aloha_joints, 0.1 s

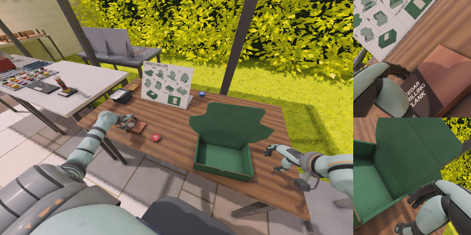R joints 27 54 -21 131 76 -92 53, 421 -189 182, 5 3 -100, 87 50 5, 39, tips 13 14 104, 18 65 106, 4 65 105. L joints 4 43 17 78 69 -62 -1, 436 565 10, 6 1 -100, -99 -10 -6, 81, tips 13 18 100, 18 -96 100, 4 -97 102. Torso joints 290. Base. Head 26 42. Camera 108 37 620, 61 32 -72, 43 -90 -3
[0.068, 0.753, 0.304, 1.361, 1.205, -1.083, -0.017, 1.00, 0.013, 0.018, 0.100, 0.018, -0.096, 0.100, 0.004, -0.097, 0.102, 0.476, 0.937, -0.374, 2.287, 1.332, -1.614, 0.933, 0.49, 0.013, 0.014, 0.104, 0.018, 0.065, 0.106, 0.004, 0.065, 0.105, 0.290, 0.000, 0.000, 0.000, 0.449, 0.734]

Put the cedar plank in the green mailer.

[0.068, 0.753, 0.304, 1.361, 1.205, -1.083, -0.016, 1.00, 0.013, 0.013, 0.102, 0.018, -0.090, 0.103, 0.004, -0.091, 0.104, 0.476, 0.936, -0.374, 2.287, 1.332, -1.614, 0.933, 0.49, 0.013, 0.013, 0.104, 0.018, 0.065, 0.106, 0.004, 0.065, 0.105, 0.290, 0.000, 0.000, 0.000, 0.448, 0.734]
